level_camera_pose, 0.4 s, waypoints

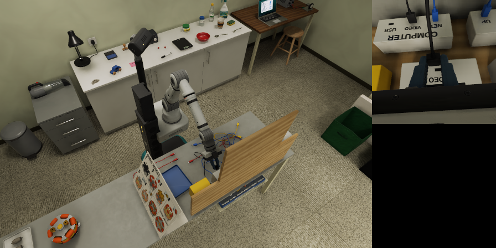R 179 1273 671, 29 81 -51, 86 1 51, 20. Base. Camera 1481, 0 78 62, 100 1 0
R545818418529581449586501551020 B500500500

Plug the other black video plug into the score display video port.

R546817418531581450585500552000
